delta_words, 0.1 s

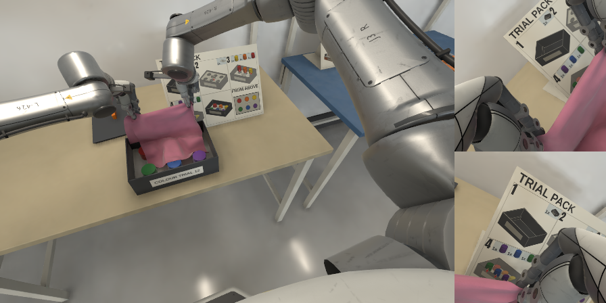R -136 462 611, 0 100 0, 0 0 100, 0, tips 17 41 135, 26 54 136, 7 55 136, -11 46 60. L -310 461 548, 0 100 0, 0 0 -100, 0, tips 17 -39 135, 27 -53 136, 7 -53 136, -11 -47 60. Base. Head -20 50. Camera 658, 0 77 64, 100 0 0

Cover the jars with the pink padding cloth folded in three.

R right 8 down 19 near 23 tipaway 2 tipleft 1t502514496i497494497m499495497r500500500 L right 7 down 19 near 22 tipaway 2 tipleft 1t501487496i498505498m499506497r500501500 B500500500 E500500
